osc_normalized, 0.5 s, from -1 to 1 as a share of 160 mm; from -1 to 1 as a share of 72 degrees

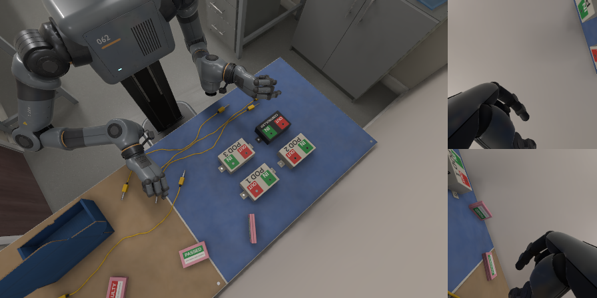R 516 -211 143, 56 -41 -72, 83 33 45, 16, tips 17 24 124, 26 69 125, 6 44 75, -13 40 67. L 483 292 242, 48 87 -13, -83 42 -36, 16, tips 17 -24 124, 26 -69 125, 6 -44 75, -13 -40 67. Base. Camera 714 -88 800, -27 20 -94, 61 80 -1

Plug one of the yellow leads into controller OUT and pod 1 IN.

[-0.177, -0.014, -0.380, -0.089, 0.039, 0.144, 0.67, 0.000, 0.000, 0.000, 0.000, 0.000, 0.000, 0.000, 0.000, 0.000, 0.000, 0.000, 0.000, -0.293, -0.009, -0.796, -0.368, 0.097, 0.133, 0.67, 0.000, 0.000, 0.000, 0.000, 0.000, 0.000, 0.000, 0.000, 0.000, 0.000, 0.000, 0.000, 0.000, 0.000, 0.000]
